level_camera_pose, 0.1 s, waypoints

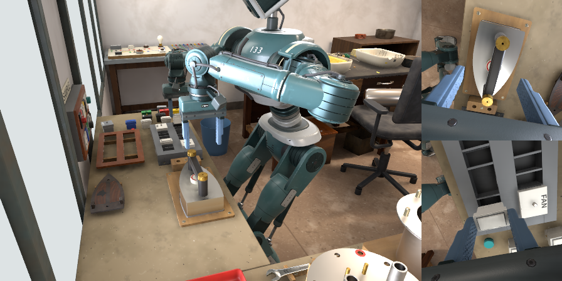R -135 465 1177, -2 100 0, -96 -2 -27, 44. L -22 365 726, 0 100 0, -96 0 -26, 75. Base. Camera 560, 0 45 89, 100 0 0
R466616544498600500404498473044 L495591431500600500404500474075 B500500500

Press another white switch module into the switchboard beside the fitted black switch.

R467616543499600500404499473036 L495591432500600500404500472075
